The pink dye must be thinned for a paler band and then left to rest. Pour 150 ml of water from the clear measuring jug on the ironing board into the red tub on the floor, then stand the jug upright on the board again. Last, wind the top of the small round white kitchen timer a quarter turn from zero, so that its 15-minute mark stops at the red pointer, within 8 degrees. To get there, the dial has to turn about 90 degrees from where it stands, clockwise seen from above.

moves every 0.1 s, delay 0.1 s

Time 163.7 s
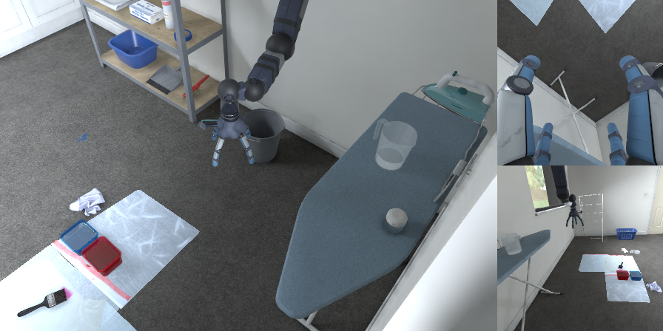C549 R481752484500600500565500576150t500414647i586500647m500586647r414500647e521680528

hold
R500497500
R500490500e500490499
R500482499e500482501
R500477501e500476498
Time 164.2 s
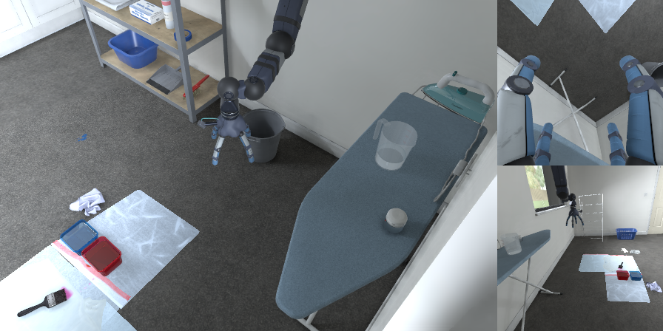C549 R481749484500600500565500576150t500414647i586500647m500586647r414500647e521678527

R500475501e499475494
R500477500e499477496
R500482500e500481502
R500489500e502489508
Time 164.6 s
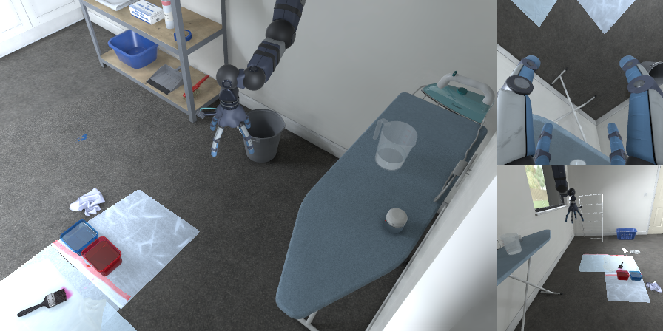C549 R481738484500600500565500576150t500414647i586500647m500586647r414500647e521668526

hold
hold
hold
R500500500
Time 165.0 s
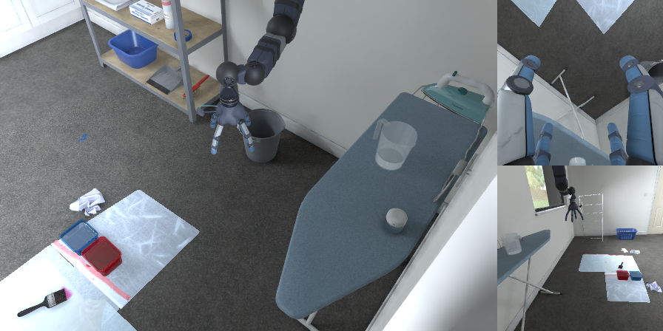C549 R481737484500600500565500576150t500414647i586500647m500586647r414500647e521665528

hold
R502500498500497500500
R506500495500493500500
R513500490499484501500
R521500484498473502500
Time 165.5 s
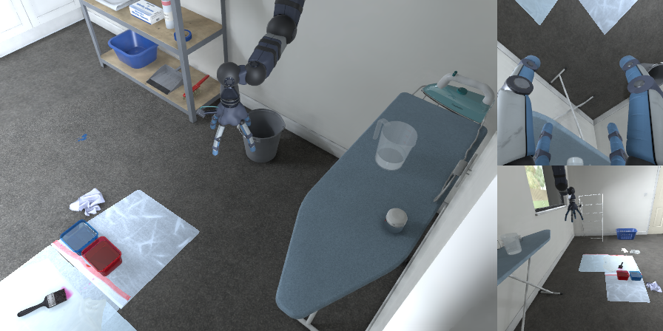C549 R482737483500600500561500579150t500414647i586500647m500586647r414500647e522665527

R530500479498464502500
R536500476498458502500
R540499475498455503500
R542499477498454504500
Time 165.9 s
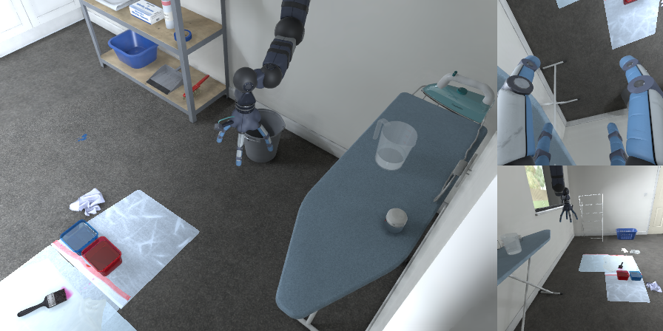C549 R496737473497600496505504600150t500414647i586500647m500586647r414500647e531667527

R544498478497453504500
R545497481497454503500
R547496483497454504500
R548496485497454504500
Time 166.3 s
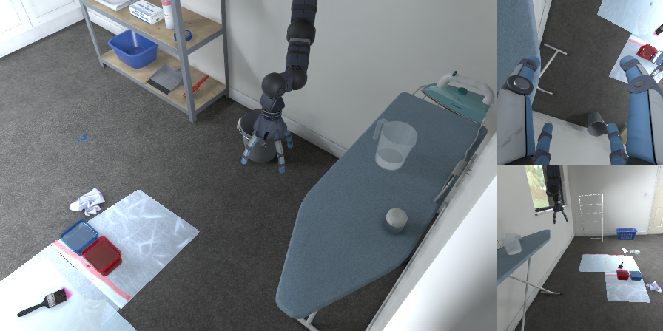C549 R515736463496599490438505578150t500414647i586500647m500586647r414500647e540670529

R549495487496454505500
R549495491496455505500
R551494493496455505500
R550493495496455506500
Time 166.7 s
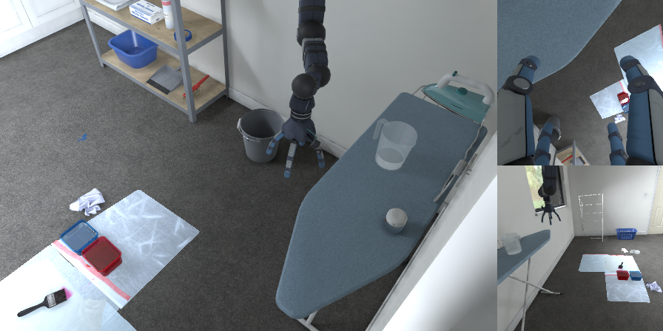C549 R535735458497599483404502528150t500414647i586500647m500586647r414500647e546672532

R551492499495455506500
R551492501495456506500
R551493505495457507500
R551491507495457507500
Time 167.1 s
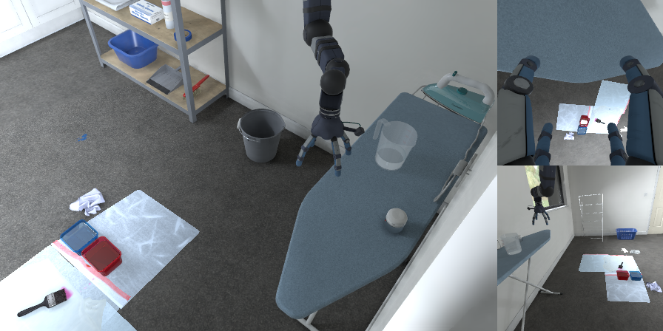C549 R557733456501597476408491461150t500414647i586500647m500586647r414500647e552674537

R550491511495457507500
R549491513494458507500
R549492516493458507500
R549493519493458508500
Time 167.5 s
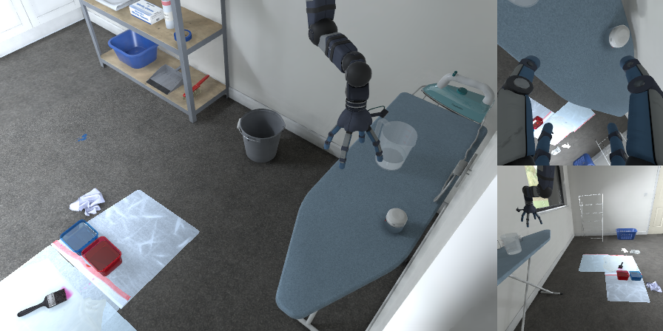C549 R579729460508595471453478415150t500414647i586500647m500586647r414500647e557675542

R548494522493459508500
R547494525493459508500
R544495529493459508500
R543497531492459508500
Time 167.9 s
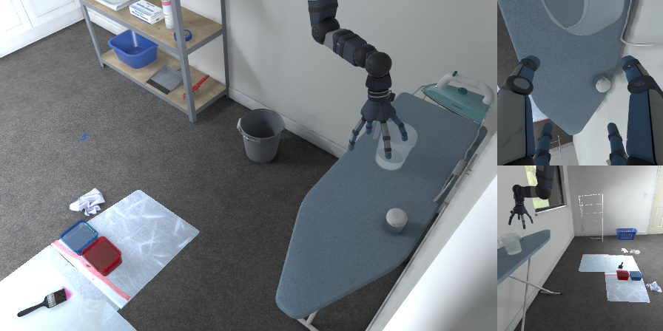C549 R600727469516593468516466407150t500414647i586500647m500586647r414500647e560677547

R540499534492460508500
R538500535493461508500
R533500533493464507500
R526501529494470506500
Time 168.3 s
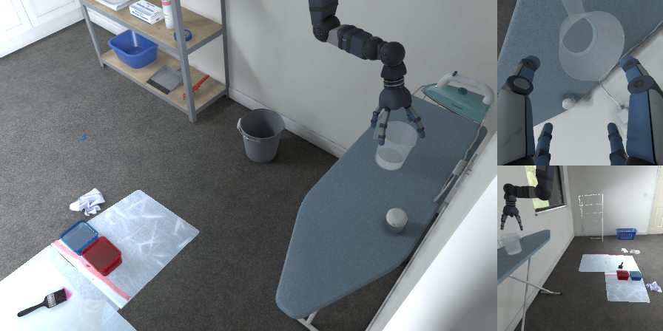C549 R617727482524592470570462439150t500414647i586500647m500586647r414500647e562678553

R519501523496478504500
R513501515497486502500
R507501509499493501500
hold
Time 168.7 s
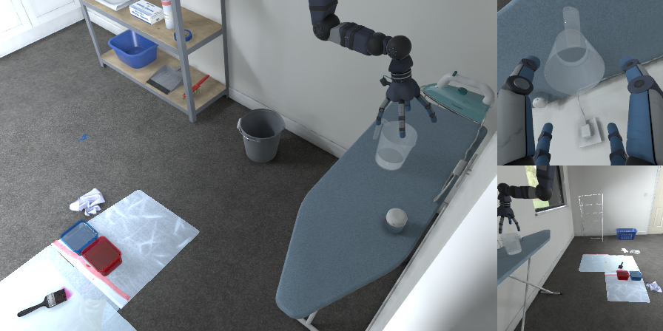C549 R626727492528592472588464470150t500414647i586500647m500586647r414500647e562679556

R501500501500500500500
hold
hold
hold
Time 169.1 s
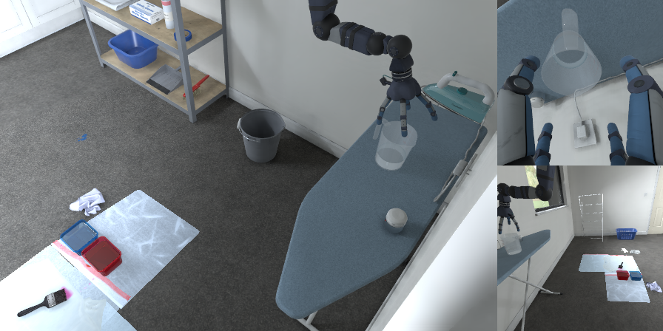C549 R627727493528592473589465472150t500414647i586500647m500586647r414500647e562679557

R498505499t500502501i498500501m500498501r502500501
R497510498t500507502i489500503m500489503r511500503
R497518498t500502501i498500501m500498501r502500501
R499524498t500507502i489500503m500489503r511500503
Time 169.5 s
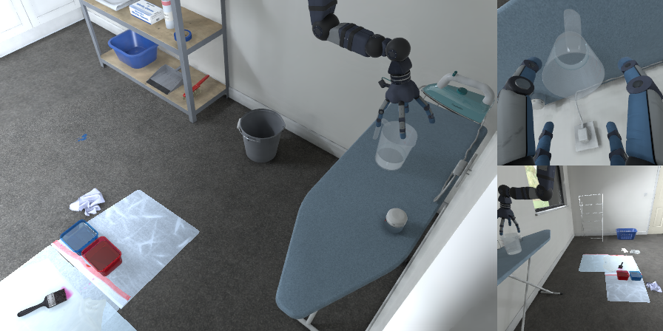C549 R626730493528592473589465472146t500418648i580500648m500580648r420500648e561679557

R499527500t500497498i504500498m500504498r496500498
R500527500i504500498m500504498r496500498
R500526500
R500523500
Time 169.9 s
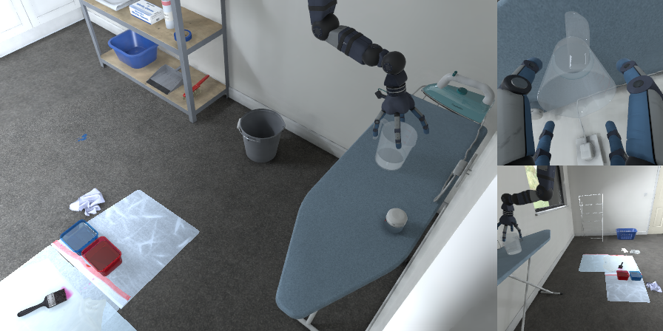C549 R626744492528592473589465472150t500416646i582500647m500582647r418500647e561679557

R499517500
R500510500
R500504500
hold
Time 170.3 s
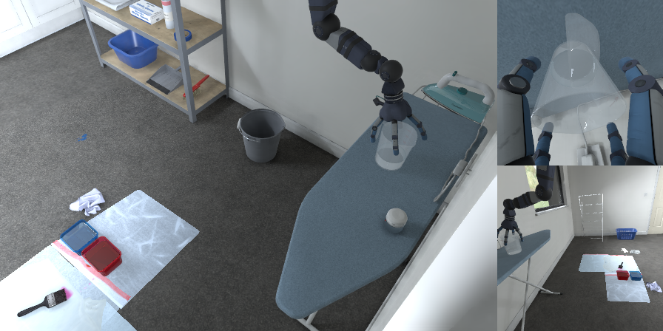C549 R626749492528592473589465472150t500415646i583500647m500583647r417500647e562679556

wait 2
Rt500505501i497500500m500497500r503500500
Rt500507501i496500500m500496500r504500500
Ri496500500m500496500r504500500
Ri496500500m500496500r504500500
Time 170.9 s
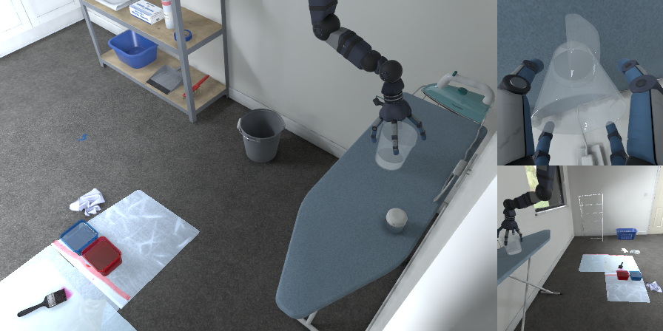C549 R626749492528592473589465472141t500422647i579500647m500579647r421500647e562679556

Rt500502500i496500500m500496500r504500500
Ri496500499m500496499r504500499
Rt500502499i497500499m500497499r503500499
Rt500503500i496500500m500496500r504500500
Rt500503500i495500500m500495500r505500500
Rt500503500i495500500m500495500r505500500
Rt500503500i495500500m500495500r505500500
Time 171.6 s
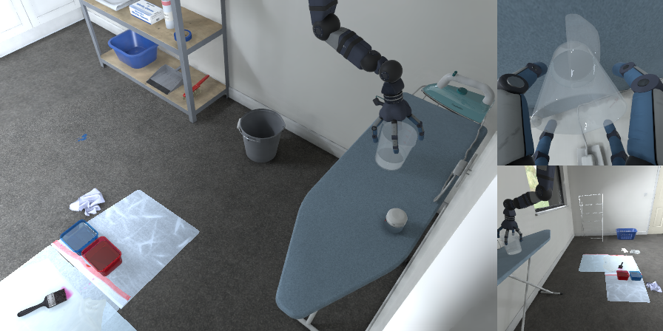C549 R626749492528592473589465472129t500426647i571500647m500571647r429500647e562679556

Rt500503500i495500500m500495500r505500500
Rt500503500i495500500m500495500r505500500
Rt500500499i495500500m500499500r505500500
Rt500499500i495500500r501500500
Rt500501500i499500500m500499500r501500500
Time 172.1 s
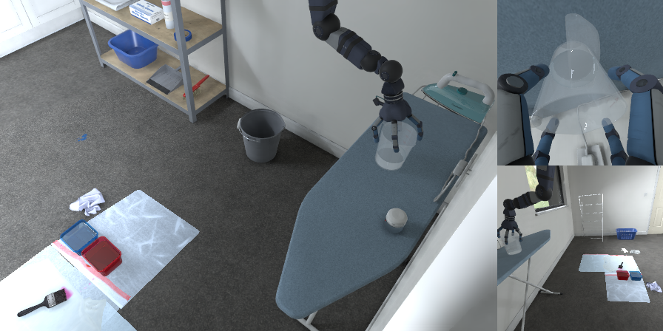C549 R626749492528592473589465472122t500429647i565500646m500568646r434500646e562679556

R500500500t500517501i478500500m500477500r522500500
Rt500532498i457500493m500455494r544500493
Rt500543494i443500483m500442485r558500484
Ri444499484m500444486
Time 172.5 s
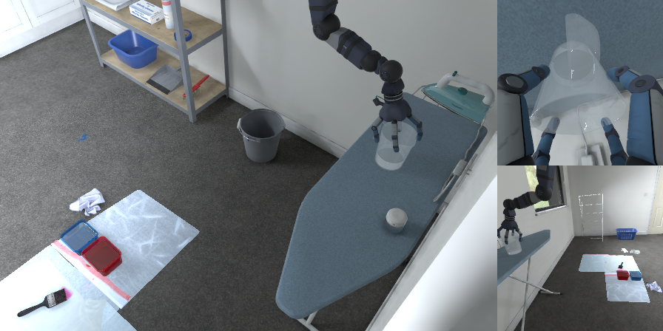C549 R626749492528592473589465472118t500431647i563500647m500565646r436500647e562679556

R500500500499500500500i444499484r556501485
hold
R500497500
R500493499
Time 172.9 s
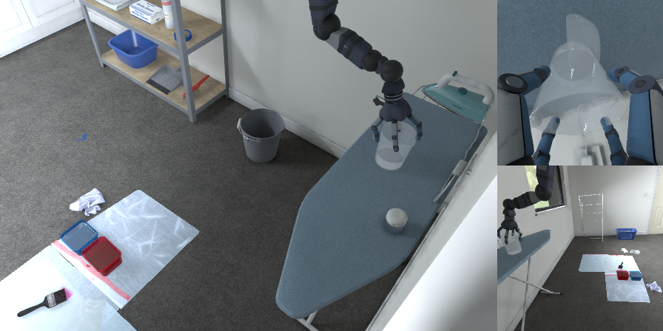C549 R626749493527592473590465472116t500432646i562501646m501563646r437500646e562679556

R501485499
R501476499
R500474500
R500480500
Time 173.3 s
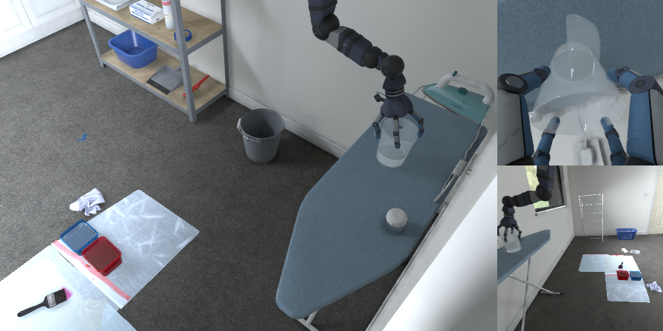C549 R626743492527592472589465472115t500432646i562501646m501563646r437500646e561679557

R501488500i444497484m499445487
hold
hold
hold
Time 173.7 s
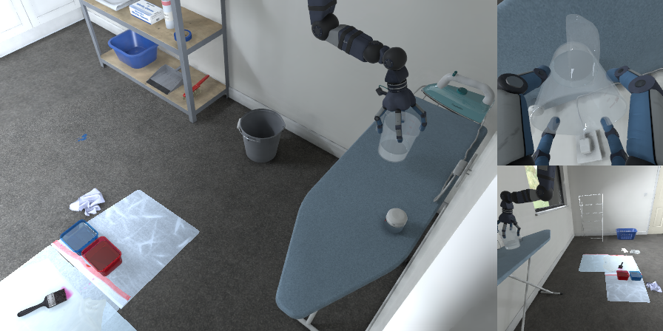C549 R626738493527592472589465472115t500432646i562500647m501563646r437500646e561679557

hold
hold
hold
B499498499
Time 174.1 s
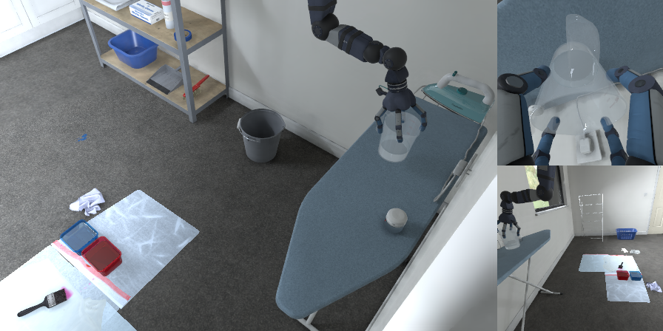C549 R626738493528592472589465472115t500432646i562500647m501563646r437500646e561679557

B497494497
B494489494
B491484492
B489480490
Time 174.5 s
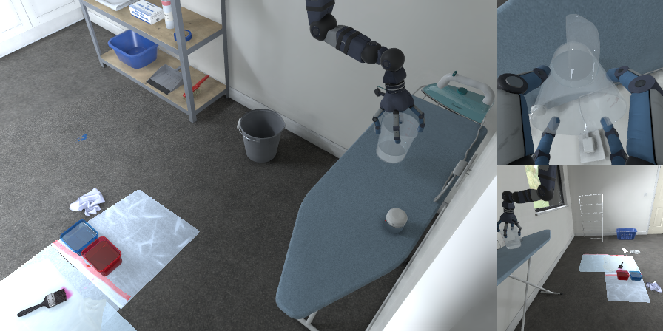C549 R623738491527592472589465471115t500432646i562500646m501563646r437500646e558679556

B487475488
B485471486
B482468484
Ri444496484m498445487 B480464481
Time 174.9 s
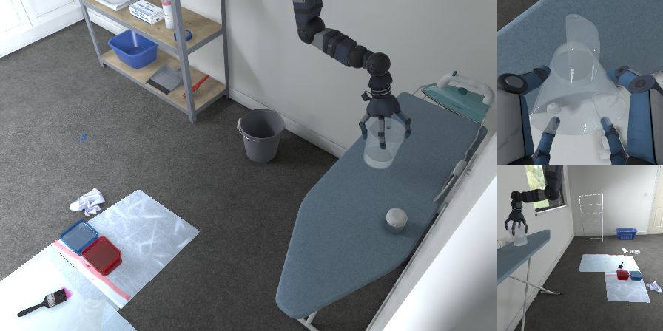C549 R608738484526592471588465468115t500432646i562500647m501563646r437500646e547679551

B478460479
B476457478
B474454477
B472450475
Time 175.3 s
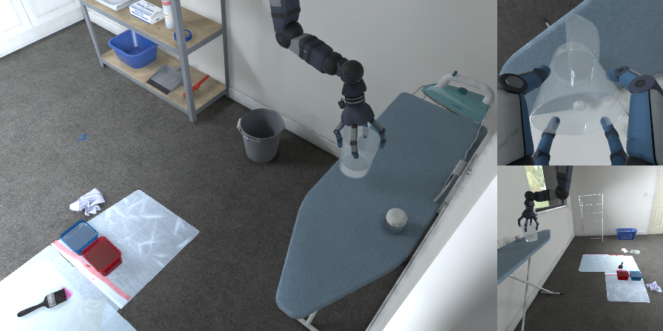C549 R584738473524592469586465463115t500432646i562500647m501563646r437499646e527679544

B471447473
B470445472
B468443471
B466441470
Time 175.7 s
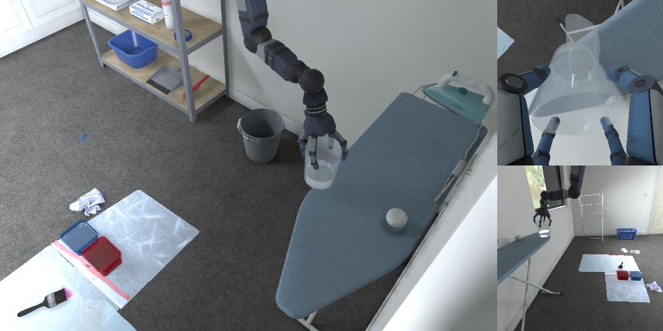C549 R551738461522592467583465456115t500432646i562500647m501563646r437499646e500679537

B466440469
B465438469
B465437468
R499499500i444495484 B464436468
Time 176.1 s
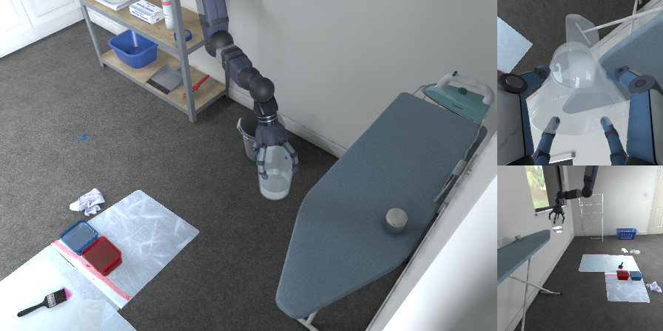C549 R512738451519592466578465448115t500432646i562500647m501563646r437499646e468679531

B464436467
B463436467
B463436467
B464436468
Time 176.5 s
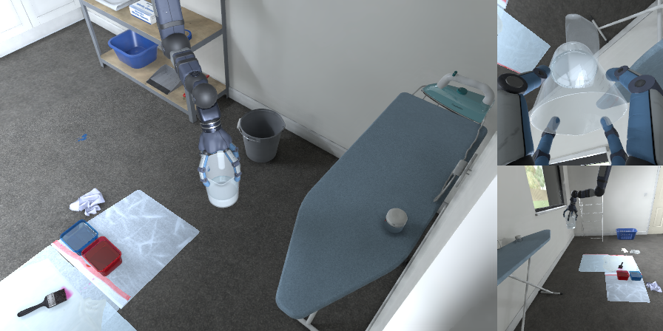C549 R469738444515592464572465441115t500431646i562500647m501563646r437499646e433679529

B465437468
B465439469
B466440469
B467442470
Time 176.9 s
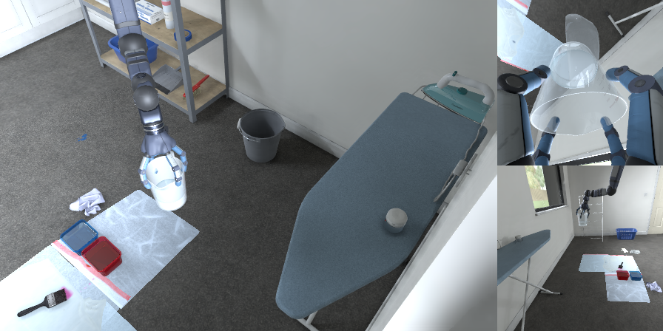C549 R426738442512592463566465434115t500431646i562500647m501563646r437499646e399679530

Ri444495484m497446487r556501485 B469443471
B470446473
B471448474
B472451475
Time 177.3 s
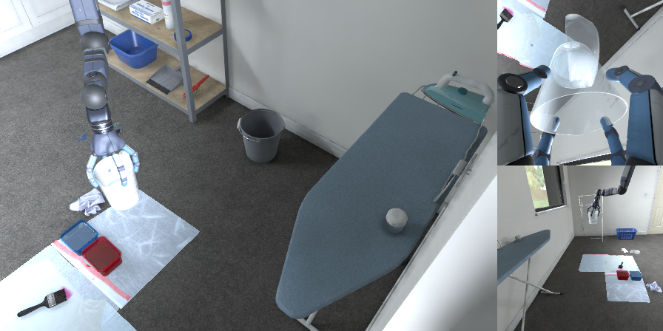C549 R388738443508592462560465428115t500431646i562500647m501563646r437499646e369679533

B475454477
B477458479
B479461480
B480465482
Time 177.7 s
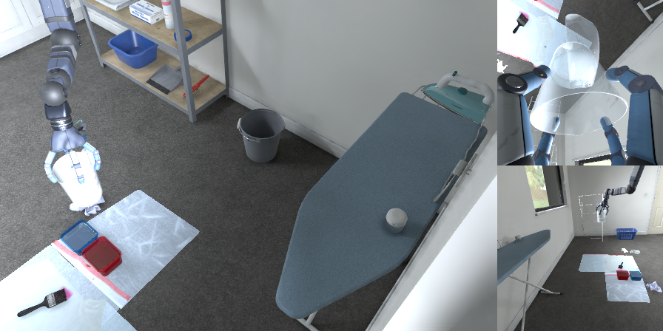C549 R357738447505592461555465424115t500431646i562500647m501563646r437499646e344679538

B483469484
Ri444494484 B485473486
B487477488
B490481491
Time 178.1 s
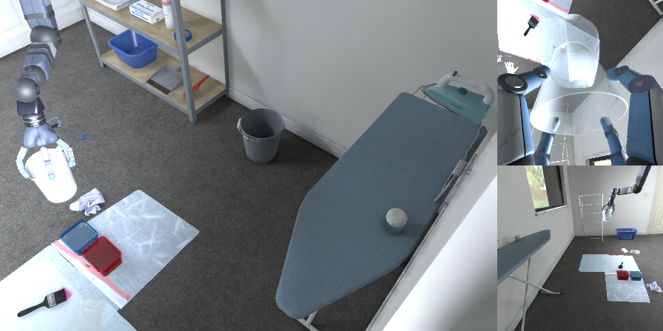C549 R336738451503592461551465421115t500431646i562500647m501563646r437499646e328679542

B493485493
B495490495
B497494497
hold
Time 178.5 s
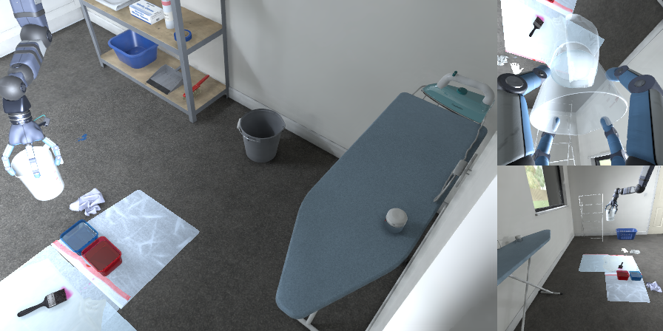C549 R326738453502592461549465420115t500431646i562499647m501563646r437499646e320679545

hold
hold
hold
hold
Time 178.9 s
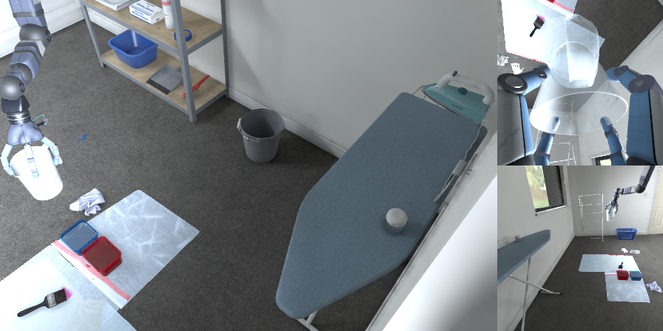C549 R325738454502592461549465420115t500431646i562499647m501563646r437499646e319679545

R500500500
R500504500e500505500
R500508500e500510500
R500511500e500514500
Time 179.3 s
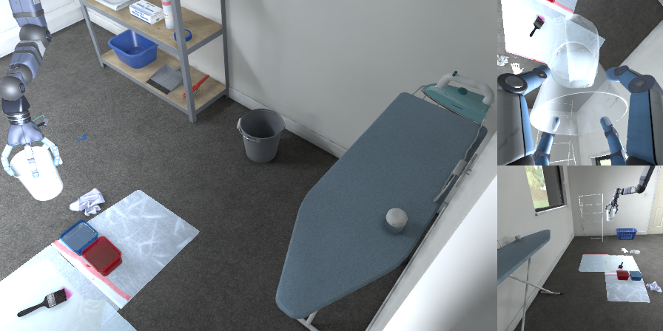C549 R325739453502592461549465420115t500431646i562499647m501563646r437499646e319680545

R500514500e500517500
R500518500e500520500
R500521500i444493484m496447487r555500485e500521500
R500524500e500521500
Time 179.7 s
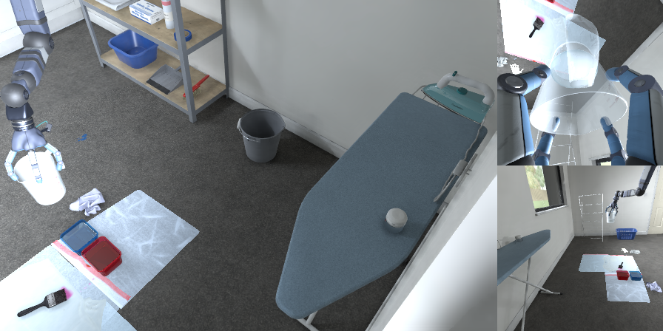C549 R325746454502592461549465420115t500431646i562499647m501563646r437499646e319687545

R500524500e500521500
R500521500e500521500
R500519499e500521500
R500520499e500521500
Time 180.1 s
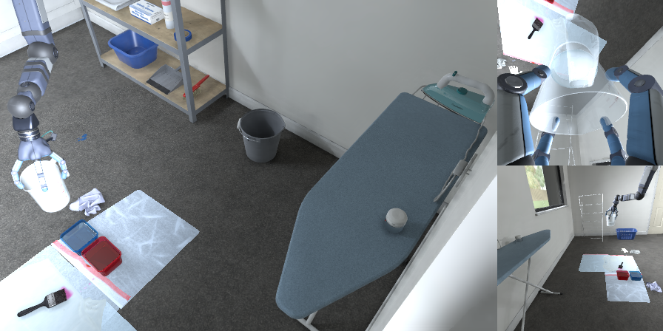C549 R325757454502592461549465420115t500431646i562499647m500562646r437499646e319697545

R500521500e500521500
R500519500e500521501
R500518500e500521501
R500519500e500521500
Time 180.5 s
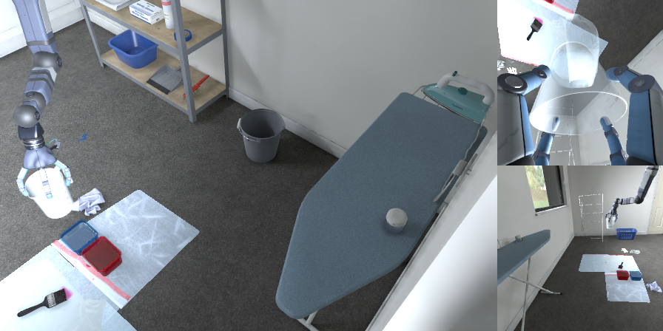C549 R325766454502592461549465420115t500431646i562499647m500562646r437499646e319706545

R500520500e500521500
R500520500e500521500
R500519500e500521500
R500518500e500521500
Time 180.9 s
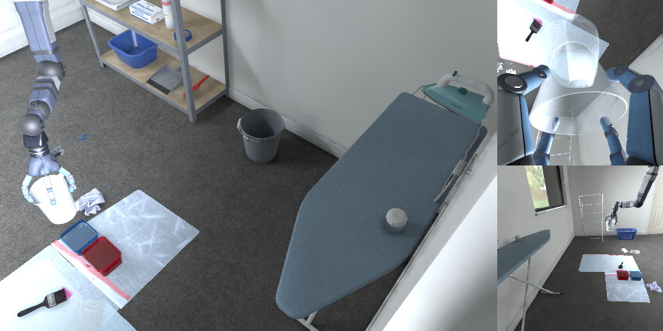C549 R325775454502592461549465420115t500431646i562499647m500562646r437499646e319715545

R500519500e500521500
R500519500e500521500
R500520500e500521500
R500519499e500521500
